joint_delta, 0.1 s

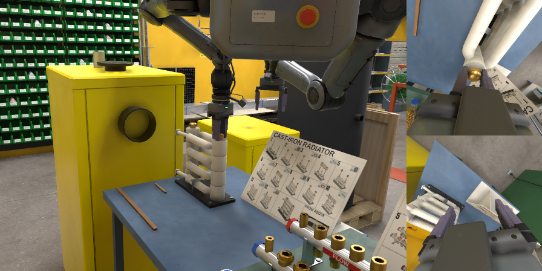R joints 30 -12 -28 79 11 -112 20, 535 7 347, 0 0 -100, 0 -100 0, 94. L joints 91 36 -127 119 -57 -16 -132, 344 184 268, 0 0 -100, 86 -51 0, 31. Torso joints 681. Base. Camera -940 15 608, 95 17 -26, 18 -98 3

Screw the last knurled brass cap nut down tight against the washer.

R500500500501500500500500 L516488479502517506285511 B500500500
